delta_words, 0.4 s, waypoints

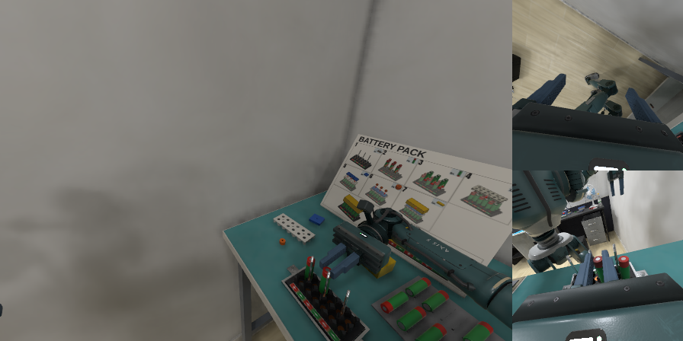R 155 356 285, -85 13 -51, -51 3 86, 17. L -428 304 129, 0 100 0, 69 0 72, 110. Base. Head 14 25. Camera 445, 0 42 91, 100 0 0

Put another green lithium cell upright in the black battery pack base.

R down 10 tipaway 0 close 8 L down 1 B500500500
